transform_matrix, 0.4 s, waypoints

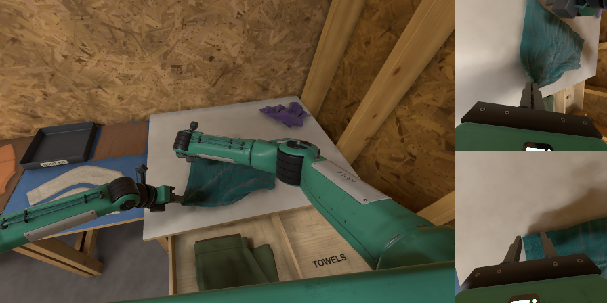R 719 77 177, 46 -6 -88, -10 -100 1, 40. L 494 129 211, 27 -56 -78, -14 -83 54, 3. Base. Head -6 49. Camera 134 -5 867, 65 -7 -75, -10 -99 0
right matrix: 0.880 -0.095 0.464 0.719 -0.078 -0.995 -0.056 0.077 0.468 0.013 -0.884 0.177; gripper: 0.040
left matrix: 0.952 -0.137 0.272 0.494 0.041 -0.827 -0.560 0.129 0.302 0.545 -0.782 0.211; gripper: 0.003
base: 0.000 0.000 0.000
head: -0.101 0.852

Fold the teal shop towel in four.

right matrix: 0.880 -0.095 0.466 0.724 -0.078 -0.995 -0.055 0.083 0.469 0.012 -0.883 0.168
left matrix: 0.953 -0.135 0.272 0.494 0.042 -0.828 -0.559 0.129 0.301 0.543 -0.784 0.210; gripper: 0.000
